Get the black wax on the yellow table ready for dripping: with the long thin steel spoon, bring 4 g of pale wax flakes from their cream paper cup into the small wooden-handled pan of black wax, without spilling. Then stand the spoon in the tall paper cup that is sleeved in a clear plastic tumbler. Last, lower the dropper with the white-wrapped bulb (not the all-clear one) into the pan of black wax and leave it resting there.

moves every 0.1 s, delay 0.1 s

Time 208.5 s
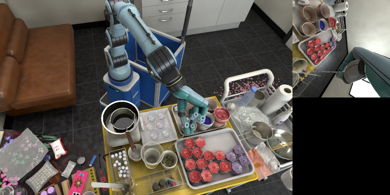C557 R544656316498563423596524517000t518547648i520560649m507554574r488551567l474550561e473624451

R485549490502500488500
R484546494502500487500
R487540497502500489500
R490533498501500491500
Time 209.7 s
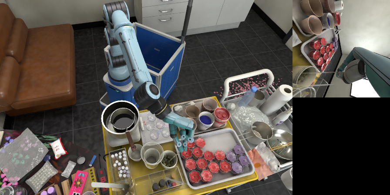C557 R542683311512565425598503518000t518547648i520560649m507554574r488551567l474550561e470626448

R511503501498500506500
R511504501498500508500
R510505501498500509500
R509505500498500509500
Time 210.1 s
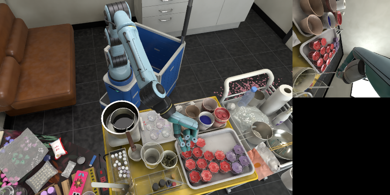C557 R545684312509565424598508518000t518547648i520560649m507554574r488551567l474550561e472627447

R509506500498500510500
R509505500498500510500
R508505500498500510500
R508505501498500510500
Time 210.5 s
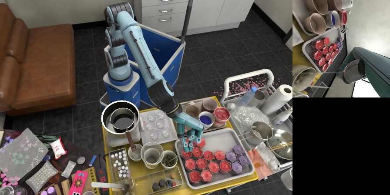C557 R548686312502564423596519518000t518547648i520560649m507554574r488551567l474550561e475627446

R507505501498500509500
R507504501498500508500
R508504501498500508500
R508503501498500508500
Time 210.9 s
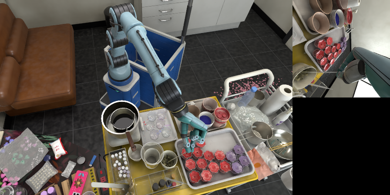C557 R550687312495562422594530518000t518547648i520560649m507554574r488551567l474550561e478628446

R508503501498500508500
R508502502498500508500
R508501502498500507500
R508501502498500507500
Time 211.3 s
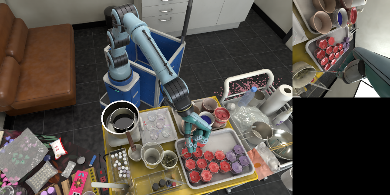C557 R552688312490559420591538517000t518547648i520560649m507554574r488551567l474550561e481629445

R508502502498500507500
R508503502498500508500
R508503502498500508500
R509503503498500508500
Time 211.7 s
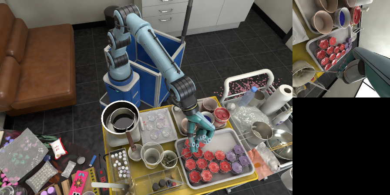C557 R555689313485557419587546516000t518547648i520560649m507554574r488551567l474550561e483629445

R510503503498500508500
R509503502498501509500
R510504503498501509500
R510506503498500510500
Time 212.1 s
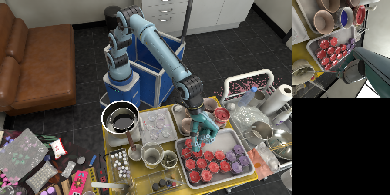C557 R557690313480553418583554515000t518547648i520560649m507554574r488551567l474550561e487631444

R511509503497500512500
R513511504496500515500
R515513505496500517500
R516515505496500519500
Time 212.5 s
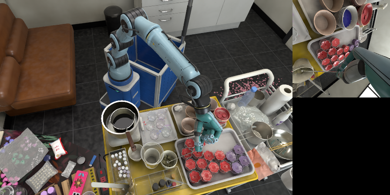C557 R560692314474548416575565513000t518547648i520560649m507554574r488551567l474550561e491633443

R516515505496500520500
R515512506495501519500
R513501507496501517500
R510490507496501513500
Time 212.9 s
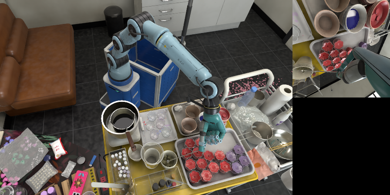C557 R565696316465537414559580510000t518547648i520560649m507554574r488551567l474550561e500637441

R507487506498500509500
R503491503
hold
hold
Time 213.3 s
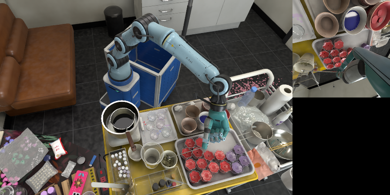C557 R567693317460530413550587508000t518547648i520560649m507554574r488551567l474550561e504639441

hold
hold
hold
R501482502497501499500
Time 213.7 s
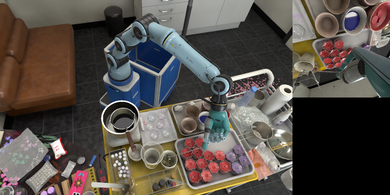C557 R568693317460530413549587508000t518547648i520560649m507554574r488551567l474550561e504639441

R501465504495501498500
R498453511493502497500
R493454519494502497500
R484463531495502498500
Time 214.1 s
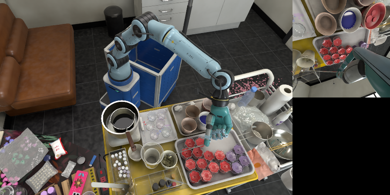C557 R568685319460527413550586503000t518547648i520560649m507554574r488551567l474550561e503637444

R476471542496501499500
R470479552497501499500
R467483557
R465485559498501500500
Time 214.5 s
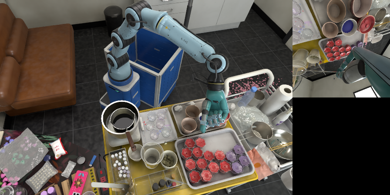C557 R561674330459523412552585498000t518547648i520560649m507554574r488551567l474550561e494629455

R464486559
R462486556499501499500
R459487550499502498500
R453488535500502497500
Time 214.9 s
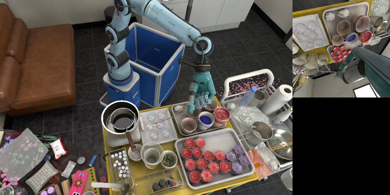C557 R550669349459521411553585496000t518547648i520560649m507554574r488551567l474550561e480620471

R447489521501501496500
R440490505502501494500
R436489495502501491500
R436484490502500486500
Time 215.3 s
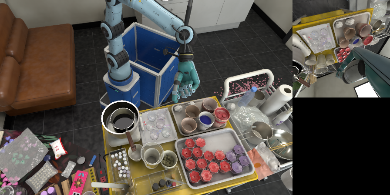C557 R533665358459523412556583495000t518547648i520560649m507554574r488551567l474550561e465617484

R439479491502500480500
R445474494501500473500
R451471497501500469500
R456470498500499467500
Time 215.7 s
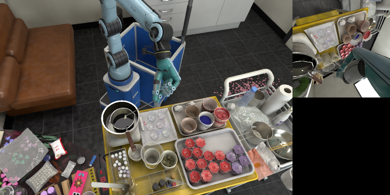C557 R514660355465533412572570497000t518547648i520560649m507554574r488551567l474550561e454615494

R459473499500499468500
R461475499500499468500
R461479499500500469500
R460482499500500469500
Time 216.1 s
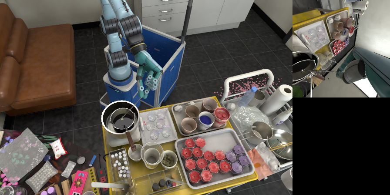C557 R501652355480544412592540499000t518547648i520560649m507554574r488551567l474550561e450616506

R458485499500500469500
R454490499500499467500
R449494499500499464500e516498499
R445500498499499461500
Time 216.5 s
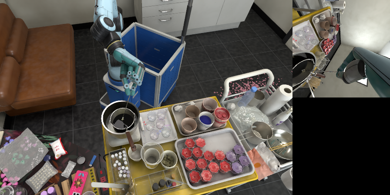C557 R488648355497549413600506499000t518547648i520560649m507554574r488551567l474550561e453617511

R441506497499500459500
R439512497499500457500
R440517497500500458500
R454516498499500468500
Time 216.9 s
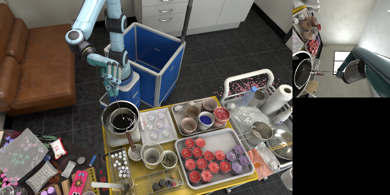C557 R471649354519546413593462500000t518547648i520560649m507554574r488551567l474550561e457616506

R473511498499500481500
R489505499
hold
hold
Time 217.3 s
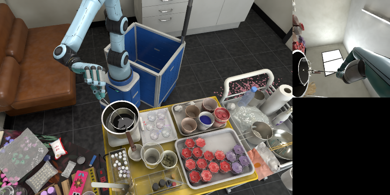C557 R459652354531538413578438501000t518547648i520560649m507554574r488551567l474550561e456616498

hold
R522484499502497511500
R543468499503495522500
R563459500503494530500
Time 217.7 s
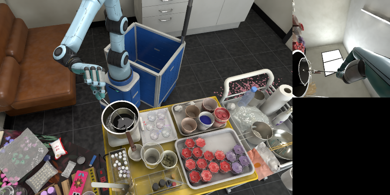C557 R460652354531539414579439501000t518547648i520560649m507554574r488551567l474550561e456616498

R570462501503494532500
R578472504503494531500
R583482506502494529500
R587491507502495526500
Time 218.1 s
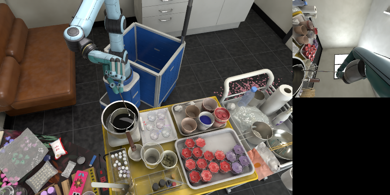C557 R482641354522552417595469505000t518547648i520560649m507554574r488551567l474550561e456616504

R587496505502495525500
R582502493502495522500
R575506478501495519500
R567513459501496516500
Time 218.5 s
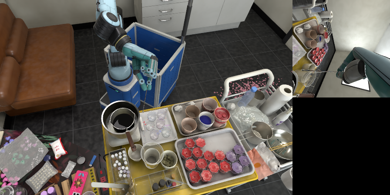C557 R508640355509559420599498510000t518547648i520560649m507554574r488551567l474550561e453615501

R560517445501496513500
R556520436501497511500
R553522432501497511500
R550524433500497510500
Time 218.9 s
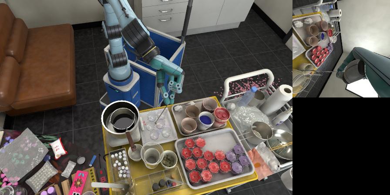C557 R528645339502561421598515514000t518547648i520560649m507554574r488551567l474550561e460616478

R544527436500497508500
R531533448501498503500
R517539461501499499500
R501546476502499493500
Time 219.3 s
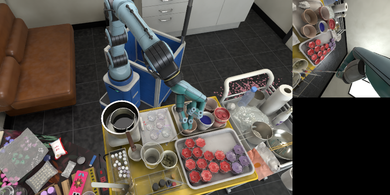C557 R543653319498563422596524517000t518547648i520560649m507554574r488551567l474550561e472623454

R489550486502499489500
R484549493502500487500
R483546496502500488500
R488539498502500490500
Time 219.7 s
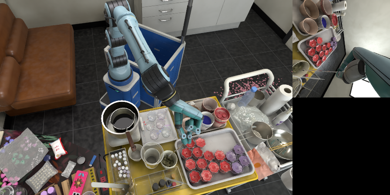C557 R542668313505565424597514518000t518547648i520560649m507554574r488551567l474550561e471625449

R492531498502500493500
R497523499501500495500
R500518500
R504512502500500498500
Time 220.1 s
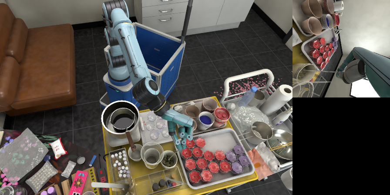C557 R539680312511565425598505519000t518547648i520560649m507554574r488551567l474550561e469625449

R506507502500500498500
R508505503
R510503503500500500500
R511503503499500503500
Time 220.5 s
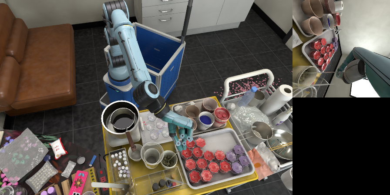C557 R541683312512565425598502518000t518547648i520560649m507554574r488551567l474550561e470626449

R511503503499500506500
R510504503498500508500
R510504503498500509500
R509505503498500510500
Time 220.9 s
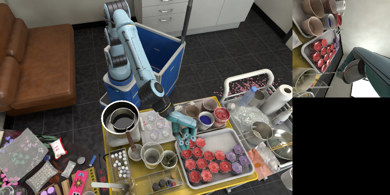C557 R544684313509565424598508518000t518547648i520560649m507554574r488551567l474550561e471626449

R509505503498500509500
R509505502498500509500
R508505502498500509500
R508505502498500509500
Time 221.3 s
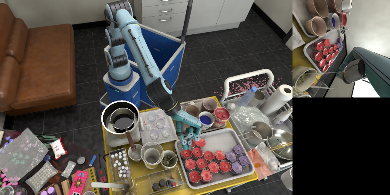C557 R547685314502564423597518518000t518547648i520560649m507554574r488551567l474550561e474626449

R507505503498500509500
R507505502498500509500
R508505502498500509500
R508505502498500508500t506518493
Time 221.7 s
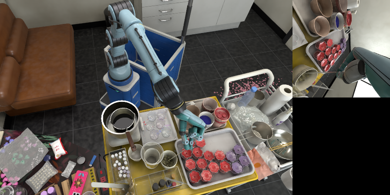C557 R549687315496562421594529518000t518547648i520560649m507554574r488551567l474550561e476626449

R507505502498500508500
R507505503498500508500
R507504502498500508500
R507503502498500508500
